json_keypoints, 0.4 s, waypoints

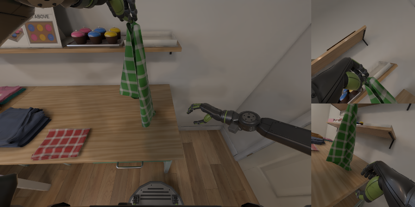R 439 -199 982, 16 55 -82, 76 47 46, 46, tips 15 16 124, 21 77 126, 4 77 125, -12 78 122, -27 80 109. L 490 75 1388, 65 -18 -74, -71 20 -67, 0, tips 17 -46 122, 27 -54 126, 4 -52 124, -12 -48 122, -27 -49 109. Base. Head 0 46. Camera 104 -1 1433, 70 0 -72, 0 -100 0
{"right": {"points": [420.2, -265.5, 1080.5, 413.8, -214.6, 967.1, 463.9, -183.8, 997.3], "thumb": [14.9, 16.3, 124.3], "index": [21.1, 77.2, 125.7], "middle": [3.9, 77.5, 125.2], "ring": [-12.3, 78.0, 121.5], "little": [-27.3, 80.2, 109.0]}, "left": {"points": [411.5, 95.9, 1476.9, 482.5, 76.6, 1381.5, 496.7, 72.6, 1395.0], "thumb": [17.0, -46.3, 121.9], "index": [27.0, -54.5, 125.9], "middle": [4.2, -52.0, 124.5], "ring": [-12.4, -48.1, 121.8], "little": [-27.3, -49.4, 109.5]}, "base": [0.0, 0.0, 0.000], "head": [0.001, 0.799]}

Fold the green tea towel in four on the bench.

{"right": {"points": [427.5, -256.4, 1071.8, 415.3, -192.8, 965.5, 469.1, -167.8, 995.0], "thumb": [14.8, 16.5, 124.3], "index": [21.2, 77.0, 125.7], "middle": [3.8, 77.4, 125.2], "ring": [-12.3, 78.4, 121.6], "little": [-27.2, 80.4, 108.9]}, "left": {"points": [415.7, 112.3, 1477.2, 482.7, 81.4, 1382.1, 496.1, 75.2, 1395.6], "thumb": [19.1, -71.2, 107.9], "index": [19.5, -36.0, 117.7], "middle": [4.9, -44.9, 120.6], "ring": [-12.4, -47.1, 121.8]}, "base": [0.3, -0.2, 0.000]}
